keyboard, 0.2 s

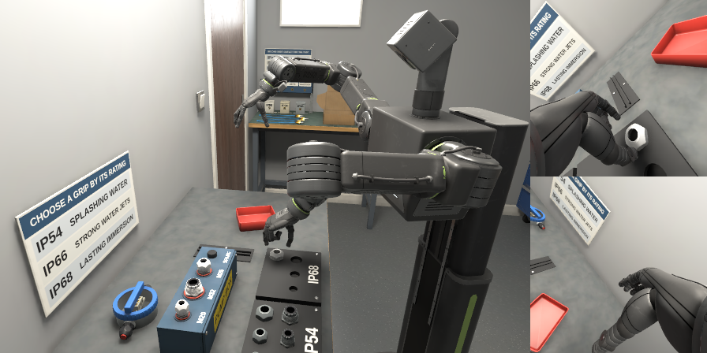R -40 275 1137, 0 100 0, -99 0 -10, 81, tips 13 -10 103, 18 89 104, 3 90 105, -11 90 102, -24 88 86. L 40 540 834, 0 100 0, 99 0 -11, 32, tips 13 -9 104, 13 -70 106, 5 -37 62, -8 -33 55, -18 -33 50. Base. Camera 590, 0 38 93, 100 -1 0

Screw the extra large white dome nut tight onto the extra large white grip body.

L> f14 w2 x11 thumb 0 -4 0 index 0 4 0
